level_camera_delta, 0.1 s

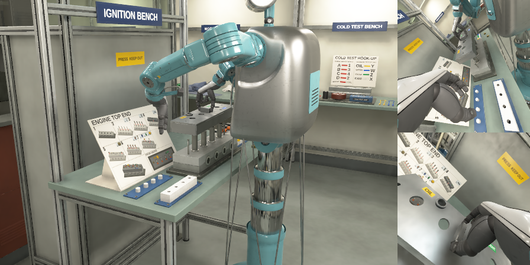R 31 323 1711, -1 100 0, -88 -1 47, 30, tips 16 15 124, 15 76 125, 6 45 63. L -130 309 1259, 0 100 0, 3 0 -100, 41, tips 15 -19 125, 24 -75 125, 6 -75 125. Base. Camera 572, 0 25 97, 100 0 0

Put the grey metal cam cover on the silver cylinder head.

R507500478500501499485t502525495i503475494m500500500 L500500500500500500501t500501500i500500500m500500500 B500500500
